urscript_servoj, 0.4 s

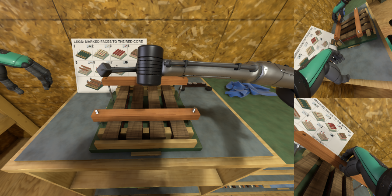R joints 113 28 -87 116 37 -89 85, 559 12 542, 46 -1 -89, 89 4 45, 20, tips 16 41 122, 21 75 125, 4 77 126, -12 68 121, -28 73 109. L joints 72 75 -26 90 111 -99 -44, 474 390 558, 0 0 -100, -44 90 0, 55, tips 15 -12 124, 21 -82 126, 4 -81 125, -13 -82 122, -28 -84 109. Torso joints 168. Base. Head 0 26. Camera 191 0 741, 78 0 -63, 0 -100 0
servoj([1.9736, 0.4872, -1.5231, 2.0271, 0.6529, -1.5566, 1.4835]) # right
rq_move(201) # right
set_thumb([0.016, 0.041, 0.122]) # right
set_index([0.021, 0.075, 0.125]) # right
set_middle([0.004, 0.077, 0.126]) # right
set_ring([-0.012, 0.068, 0.121]) # right
set_little([-0.028, 0.073, 0.109]) # right
servoj([1.2621, 1.3044, -0.4596, 1.5671, 1.9382, -1.7337, -0.7739]) # left
rq_move(109) # left
set_thumb([0.015, -0.012, 0.124]) # left
set_index([0.021, -0.082, 0.126]) # left
set_middle([0.004, -0.081, 0.125]) # left
set_ring([-0.013, -0.082, 0.122]) # left
set_little([-0.028, -0.084, 0.109]) # left
set_torso([0.168])
set_base([0.000, 0.000, 0.0000])
set_head([0.0002, 0.4516])

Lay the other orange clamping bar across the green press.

servoj([1.9563, 0.4847, -1.5405, 2.0366, 0.6277, -1.5680, 1.4991]) # right
rq_move(241) # right
set_thumb([0.020, 0.071, 0.106]) # right
set_index([0.020, 0.052, 0.118]) # right
set_middle([0.005, 0.061, 0.121]) # right
servoj([1.2617, 1.3052, -0.4593, 1.5683, 1.9387, -1.7332, -0.7734]) # left
rq_move(110) # left
set_middle([0.004, -0.082, 0.125]) # left
